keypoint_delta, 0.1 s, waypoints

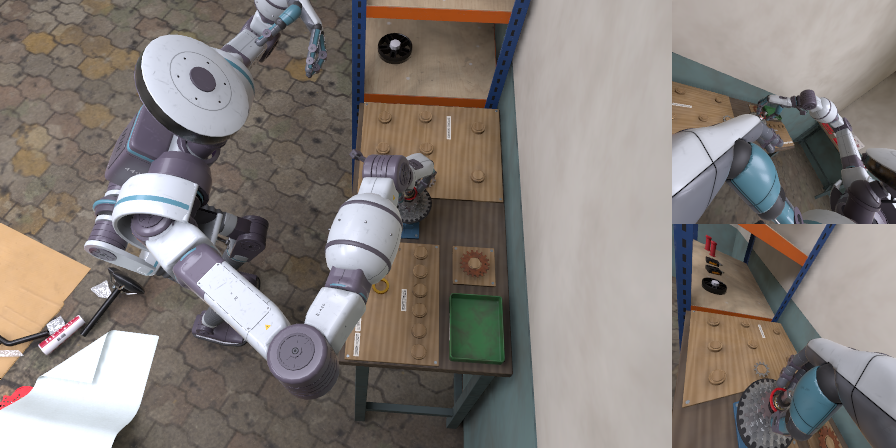R 156 1380 845, 0 100 0, 76 0 66, 37, tips 22 27 154, 34 86 155, 9 85 155. L -150 1190 1128, -52 32 -80, -86 -20 48, 119, tips 21 14 152, 30 -130 154, 6 -130 154. Base. Camera 2341, -2 88 48, 100 2 0

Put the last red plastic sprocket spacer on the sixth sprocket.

R501509499511500510489500490t500505499i500498500m500497499 L501500500t500500500i500500500m500500500 B500500500
